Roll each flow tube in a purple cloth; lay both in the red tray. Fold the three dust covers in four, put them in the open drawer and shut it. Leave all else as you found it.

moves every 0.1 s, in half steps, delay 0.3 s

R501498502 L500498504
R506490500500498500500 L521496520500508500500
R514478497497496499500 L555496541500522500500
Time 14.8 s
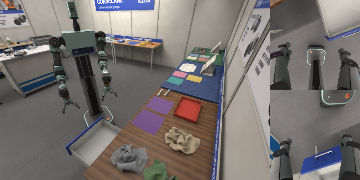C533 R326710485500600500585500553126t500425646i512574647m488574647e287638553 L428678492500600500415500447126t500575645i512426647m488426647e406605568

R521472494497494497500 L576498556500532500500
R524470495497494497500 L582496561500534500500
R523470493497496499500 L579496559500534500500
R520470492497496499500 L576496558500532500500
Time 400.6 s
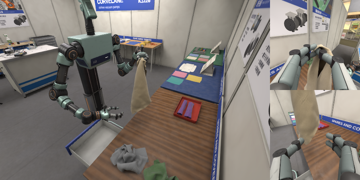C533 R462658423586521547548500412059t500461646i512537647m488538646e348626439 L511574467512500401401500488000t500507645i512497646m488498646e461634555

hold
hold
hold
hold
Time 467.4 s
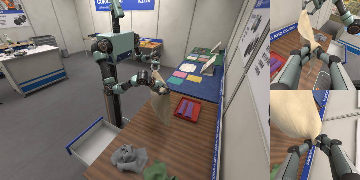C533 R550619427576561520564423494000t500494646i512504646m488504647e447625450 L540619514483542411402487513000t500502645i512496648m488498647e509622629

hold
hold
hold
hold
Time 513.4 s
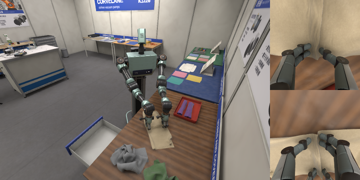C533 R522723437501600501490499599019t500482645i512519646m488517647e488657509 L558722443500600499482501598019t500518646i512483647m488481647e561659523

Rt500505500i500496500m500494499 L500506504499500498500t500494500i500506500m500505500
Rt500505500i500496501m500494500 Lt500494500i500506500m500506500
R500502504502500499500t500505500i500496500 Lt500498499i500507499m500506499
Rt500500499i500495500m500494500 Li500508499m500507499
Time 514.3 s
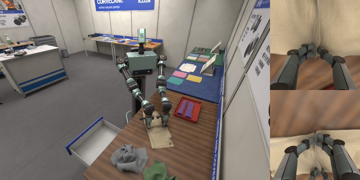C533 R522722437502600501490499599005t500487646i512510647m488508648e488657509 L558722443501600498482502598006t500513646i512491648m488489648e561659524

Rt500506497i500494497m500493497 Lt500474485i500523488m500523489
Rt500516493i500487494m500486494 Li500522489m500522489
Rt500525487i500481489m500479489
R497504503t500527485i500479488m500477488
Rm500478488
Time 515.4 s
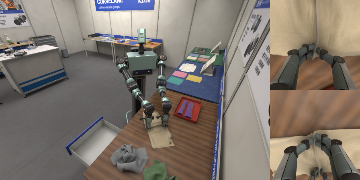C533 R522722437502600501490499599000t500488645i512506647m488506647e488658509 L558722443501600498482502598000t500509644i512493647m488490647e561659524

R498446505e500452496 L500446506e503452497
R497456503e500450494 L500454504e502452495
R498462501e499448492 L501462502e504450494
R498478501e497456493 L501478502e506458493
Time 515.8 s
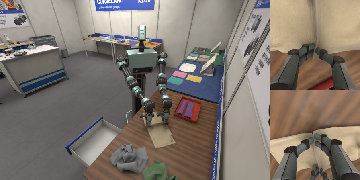C533 R522713437502600502490498599000t500488645i512505646m488505647e488650509 L558713443500600499482501598000t500509644i512493647m488490647e561651524

R499490503
L500498504
hold
hold
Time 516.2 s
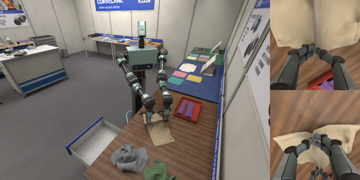C533 R522706437502600502490499599000t500488645i512505646m488505647e488640509 L558706443500600499482501598000t500509644i512493647m488490647e561642524

hold
hold
R497494503 L500494504
R497484503e500480494 L500484504e504480494
R497472503e500466494 L501472504e504466494
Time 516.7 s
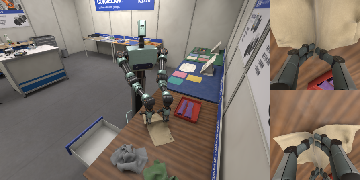C533 R522706437502600502490499599000t500488645i512505646m488505647e488640509 L558706443500600499482501598000t500509644i512493647m488490647e561642524

R500460504e500454494 L501460504e504454494
R498452505e500452496 L500452504e503452497
R498442505e500452496 L500444504e502452495
R498450505e500452496 L500450504e502452495
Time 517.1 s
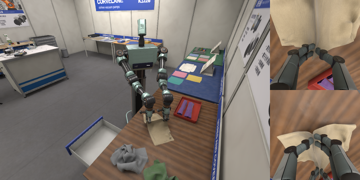C533 R522702437502600502490498599000t500488645i512505646m488505647e488638509 L558702443500600499482501598000t500509644i512493647m488490647e561639524

R499454503e500450494 L501452504e504450494
R499456503e500450494 L501454504e504450494
R499454503e500450494 L501454502e504452494
R497458503e500452494 L500460504e504454494
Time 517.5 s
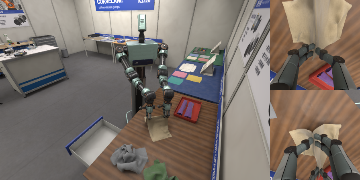C533 R522691437502600502490498599000t500488645i512505646m488505647e488629509 L558691443500600499482501598000t500509644i512493647m488490647e561630524

R497458503e500452494 L500460504e502452495
R498458505e500452494 L500460504e502452495
R498456505e500452494 L500454504e502452495
R499456503e500452494 L500454504e502452495
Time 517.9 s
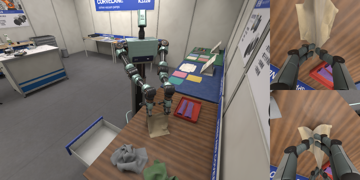C533 R522682437502600502490499599000t500488645i512505646m488505647e488619509 L558682443500600499482501598000t500509644i512493647m488490647e561621524

R499456503e500452494 L500458504e504454494
R499456503e500452494 L501458504e504452494
R498458505e500454494 L501458504e504454494
R498464505e500452494 L500462504e504452494
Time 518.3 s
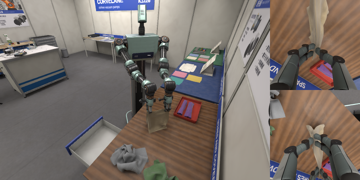C533 R522673437502600502490499599000t500488645i512505646m488505647e488610509 L558673443500600499482501598000t500509644i512493647m488490647e560612524

R498474505e499452492 L500474504e504454494
Re499468492 L500486504e504470494
hold
R499496503
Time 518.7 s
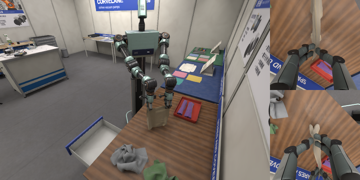C533 R522665437502600502490498599000t500488645i512505646m488505647e488601509 L558665443500600499482501598000t500509644i512493647m488490647e561603524

hold
hold
hold
hold
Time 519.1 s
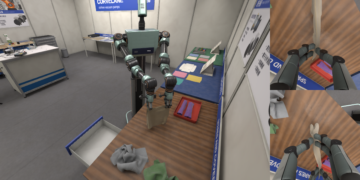C533 R522664437502600502490498599000t500488645i512505646m488505647e488598509 L558664443500600499482501598000t500509644i512493647m488490647e561600524

hold
hold
hold
hold
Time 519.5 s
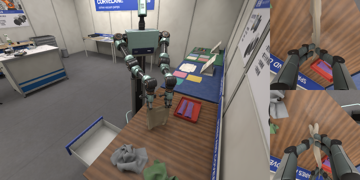C533 R522664437502600502490499599000t500488645i512505646m488505647e488598509 L558664443500600499482501598000t500509644i512493647m488490647e561600524

B499497501
B497494503
B495490504
B494486505
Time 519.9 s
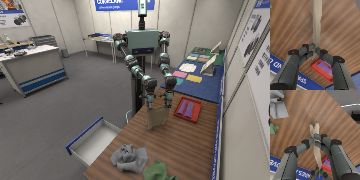C533 R522664437502600502490499599000t500488645i512505646m488505647e488598509 L558664443500600499482501598000t500509644i512493647m488490647e561600524

B492482507
B490478509
B489475510
B488472512
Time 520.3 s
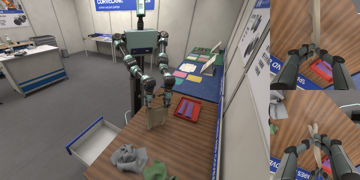C533 R519664438501600502488499599000t500488645i512505646m488505647e485598510 L556664445500600499481501598000t500509644i512493647m488490647e557600526

B486469513
B484465514
B483462516
B482458517
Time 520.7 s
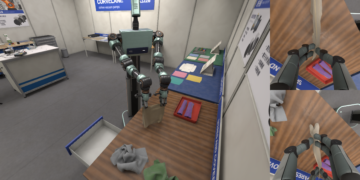C533 R512664442501600502485499599000t500488645i512505646m488505647e476598512 L548664450500600499478501597000t500509644i512493647m488490647e548600530

B481455518
B480453519
B478450521
B477449521
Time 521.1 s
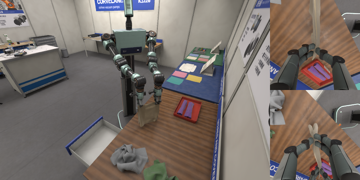C533 R501664446501600502480499598000t500488645i512505646m488505647e462598514 L537664456500600499473501596000t500509644i512493647m488490647e533600536

B476446522
B475442524
B474440524
B473438525
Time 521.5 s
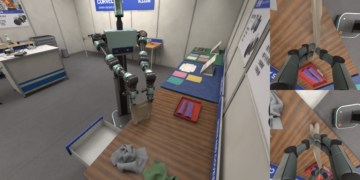C533 R485664451501600502473499596000t500488645i512505646m488505647e439598517 L520664464500600499466501594000t500509644i512493647m488490647e508600544

B473437526
B473437526
B472435526
B472434527
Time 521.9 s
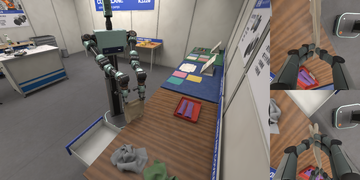C533 R470664456501600502467499594000t500488645i512505646m488505647e422598517 L503664470501600499460501592000t500509644i512493647m488490647e490600549

B472433528
B471432528
B470431527
B470430528
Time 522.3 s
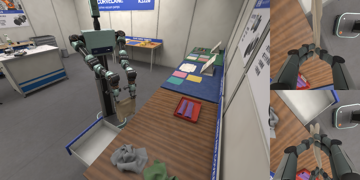C533 R451664459501600502459499591000t500488645i512505646m488505647e399598517 L483664477501600499452501588000t500509644i512493647m488490647e463600553

B471431528
B471432528
B471433527
B470431528
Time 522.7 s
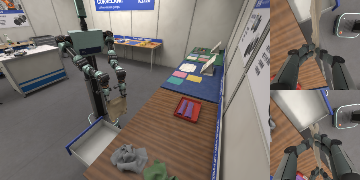C533 R430664461501600502451499587000t500488645i512505646m488505647e373598514 L461664481501600499445501583000t500509644i512493647m488490647e435600556

B471433528
B472434527
B473436526
B473437525
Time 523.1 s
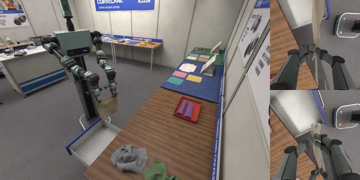C533 R410664461501600502444499583000t500488645i512505646m488505647e349598509 L439664484501600499438501578000t500509644i512493647m488490647e407600556

B473438525
B475441524
B476445523
B476445523
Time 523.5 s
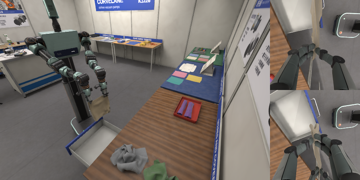C533 R391664460500600502438499578000t500488645i512505646m488505647e326598502 L418664485501600499432501573000t500509644i512493647m488490647e380600554

B477448521
B478449521
B480453519
B481456518
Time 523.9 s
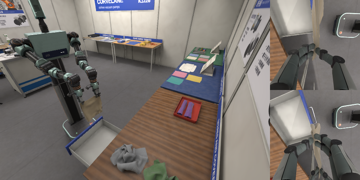C533 R374664457500600502432499573000t500488645i512505646m488505647e306598495 L399664484501600499427501568000t500509644i512493647m488490647e356600551

B482459517
B483462516
B484465514
B486469513
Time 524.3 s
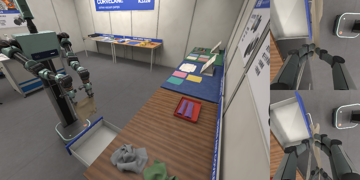C533 R360664454500600502428499569000t500488645i512505646m488505647e290598488 L384664482501600500423501564000t500509644i512493647m488490647e336600546

B488472512
B489475510
B490479508
B492482507
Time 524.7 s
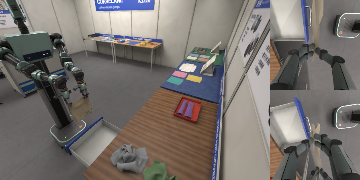C533 R351664451500600502425499566000t500488645i512505646m488505647e278598482 L373664481501600500420501560000t500509644i512493647m488490647e322600542

B494486506
B496490504
B497494503
hold
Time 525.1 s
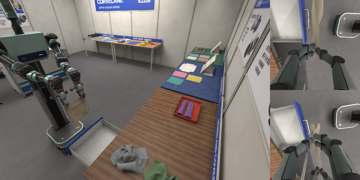C533 R345664449500600502423499564000t500488645i512505646m488505647e271598478 L367664479501600500419501558000t500509644i512493647m488490647e313600539

hold
hold
hold
hold
